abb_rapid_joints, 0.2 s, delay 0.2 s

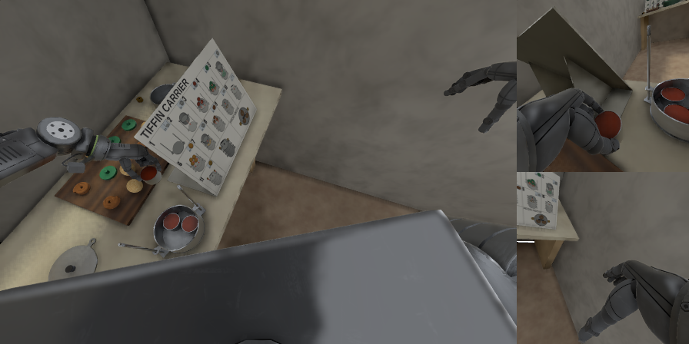R joints -66 63 94 126 91 -81 9, 322 -466 336, 0 0 -100, 100 0 0, 81, tips 13 -11 103, 18 89 104, 3 90 105, -11 90 102, -24 88 86. L joints 77 69 -100 97 127 -55 -53, 421 262 111, -32 -14 -94, -40 92 0, 29, tips 13 -10 105, 13 -66 105, 5 -38 54, -8 -35 48, -18 -34 44. Torso joints 762. Base. Camera 115 -11 612, 45 -8 -89, -17 -98 0
T_ROB_R: MoveAbsJ [-65.7,62.9,94.2,126.3,90.5,-80.9,9.4], vmax, fine, tool0;
T_ROB_R: g_MoveTo 80.6;
T_ROB_R: Set_thumb [12.6,-10.5,103.2];
T_ROB_R: Set_index [17.8,89.0,104.3];
T_ROB_R: Set_middle [3.3,89.6,105.3];
T_ROB_R: Set_ring [-10.6,89.9,102.2];
T_ROB_R: Set_little [-23.7,87.8,85.8];
T_ROB_L: MoveAbsJ [76.5,69.3,-100.1,96.8,127.3,-55.4,-52.7], vmax, fine, tool0;
T_ROB_L: g_MoveTo 29.4;
T_ROB_L: Set_thumb [12.6,-9.9,104.6];
T_ROB_L: Set_index [12.9,-66.4,105.1];
T_ROB_L: Set_middle [5.1,-37.5,54.5];
T_ROB_L: Set_ring [-8.0,-35.1,48.4];
T_ROB_L: Set_little [-18.0,-34.1,43.8];
Set_torso [761.9];
Set_base [0.0,0.0,0.0];

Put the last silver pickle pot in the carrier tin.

T_ROB_L: MoveAbsJ [75.7,76.9,-99.8,116.7,120.8,-63.4,-57.8], vmax, fine, tool0;
T_ROB_L: g_MoveTo 14.0;
T_ROB_L: Set_thumb [12.7,-18.5,103.5];
T_ROB_L: Set_index [13.5,-58.8,104.4];
T_ROB_L: Set_middle [5.1,-37.6,54.5];
T_ROB_L: Set_ring [-8.1,-34.8,48.6];
T_ROB_L: Set_little [-17.8,-34.1,43.7];
Set_base [0.0,-0.1,0.0];
